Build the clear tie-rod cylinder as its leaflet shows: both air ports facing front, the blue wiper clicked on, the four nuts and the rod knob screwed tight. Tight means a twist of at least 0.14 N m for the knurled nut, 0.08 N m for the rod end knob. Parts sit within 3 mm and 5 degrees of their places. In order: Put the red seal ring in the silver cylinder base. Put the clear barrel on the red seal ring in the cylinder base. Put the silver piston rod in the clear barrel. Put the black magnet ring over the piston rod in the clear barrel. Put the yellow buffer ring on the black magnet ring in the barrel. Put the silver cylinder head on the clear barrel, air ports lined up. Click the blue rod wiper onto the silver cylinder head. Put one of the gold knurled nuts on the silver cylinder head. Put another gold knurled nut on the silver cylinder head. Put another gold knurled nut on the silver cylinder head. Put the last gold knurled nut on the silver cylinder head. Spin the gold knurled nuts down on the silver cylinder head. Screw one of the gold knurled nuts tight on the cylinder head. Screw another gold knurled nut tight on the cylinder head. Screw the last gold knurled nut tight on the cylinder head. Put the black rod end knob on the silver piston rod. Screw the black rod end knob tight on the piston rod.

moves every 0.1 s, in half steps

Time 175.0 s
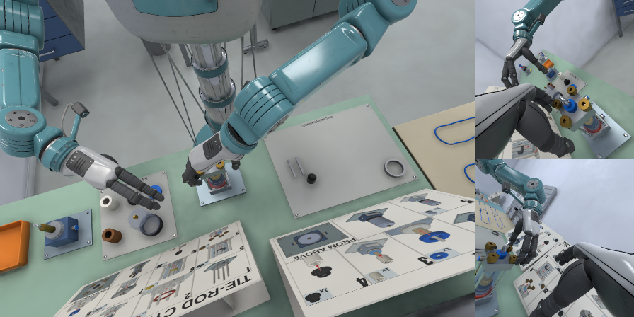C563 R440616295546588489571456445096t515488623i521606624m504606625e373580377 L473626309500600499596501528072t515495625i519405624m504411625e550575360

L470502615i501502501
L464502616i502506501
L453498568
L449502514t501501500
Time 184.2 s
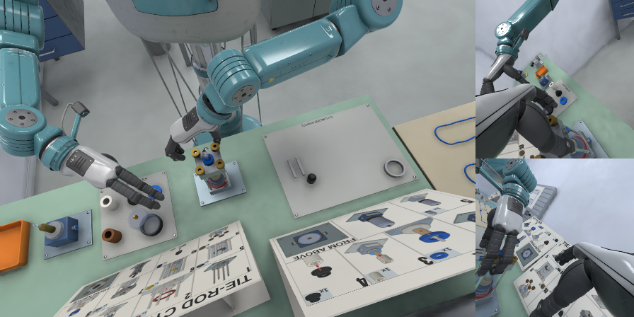C563 R439616295546588489571456445096t515488623i521606624m504606625e373580377 L463627320501600501596499528072t522498624i521411626m504411625e548580364

L530500386
L536496384
L532500435i500499500
L530496479t492493501
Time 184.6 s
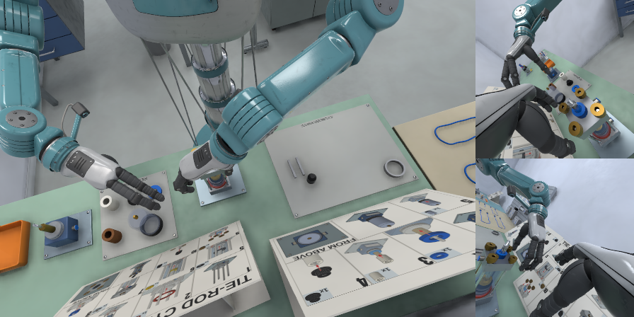C563 R439616295546588489571456445096t515488623i521606624m504606625e373580377 L470627303500600501596500528071t515496624i521411626m504411625e544576357

L522502504t498498501
Lt501500500
Lt501501500
L500500500
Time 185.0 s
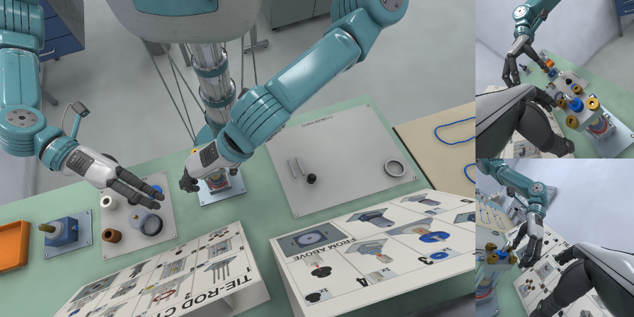C563 R440616295546588489571456445096t515488623i521606624m504606625e373580377 L472627303500600500596500528070t515496625i521411626m504411625e546576358

hold
L501500502
hold
hold
hold
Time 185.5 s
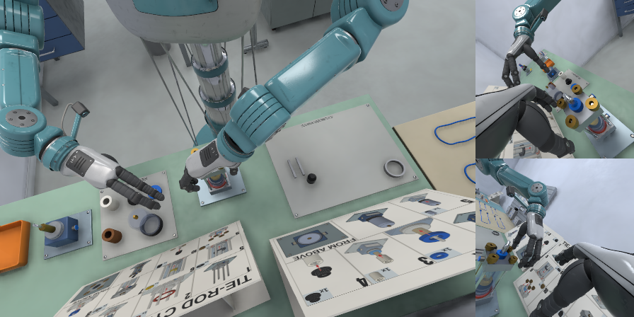C563 R440616295546588489571456445096t515488623i521606624m504606625e373580377 L472627303500600500596500528070t515496625i521411626m504411625e547576358

hold
L508498503
L513498512
L500498545
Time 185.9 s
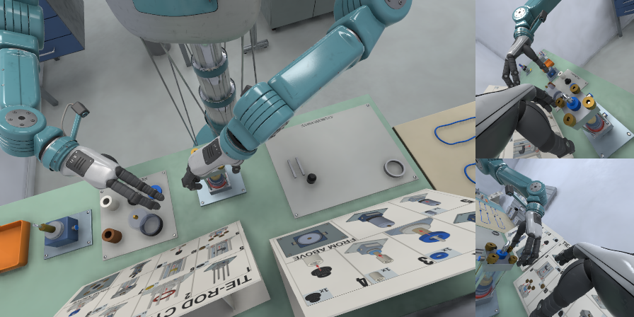C563 R440616295546588489571456445096t515488623i521606624m504606625e373580377 L474627305500600500596500528070t515496625i521410626m504411625e548575359

L479500584
L470502614i501502500
L469500616i501504500
L459498570i500502500
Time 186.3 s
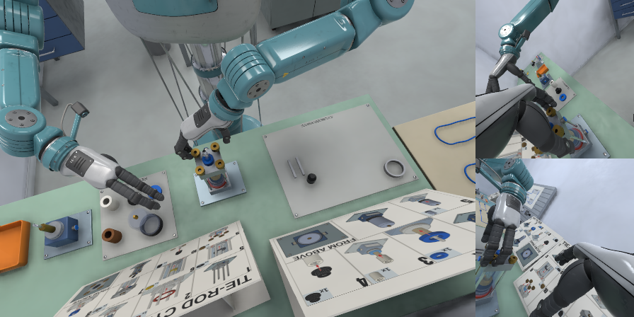C563 R440616295546588489571456445096t515488623i521606624m504606625e373580377 L468627326500600500596500528072t515496625i521410625m503407625e553579366

L452500515
L476498447
L511500405
L532498390
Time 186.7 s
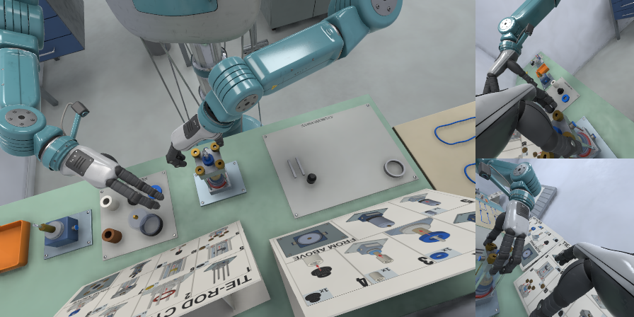C563 R440616295546588489571456445096t515488623i521606624m504606625e373580377 L465627315501600500596499528076t521502624i521411625m504411625e547579362

L538496387t492493501
L542500437t497496500
L543496487t494493500
L521500550t497498500
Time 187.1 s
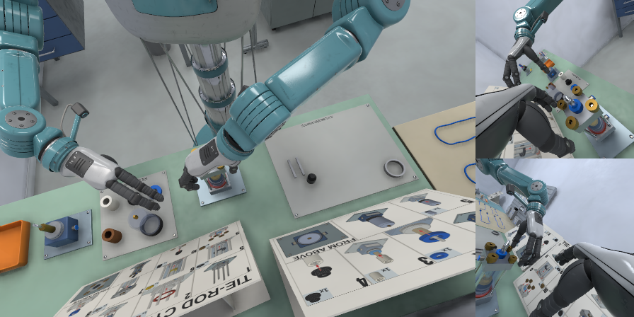C563 R439616295546588489571456445096t515488623i521606624m504606625e373580377 L473626305500600500596500528069t515495624i521411625m504411625e547575358

L487500589t499500500
L469502612
L466504611t501500500i501503500
L461502564
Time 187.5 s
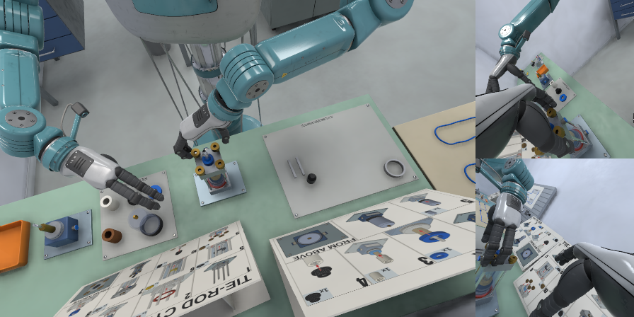C563 R439616295546588489571456445096t515488623i521606624m504606625e373580377 L467626325500600500596500528071t515495625i521410625m504409625e553579366

L456502511
L479498445
L511498405
L529500387
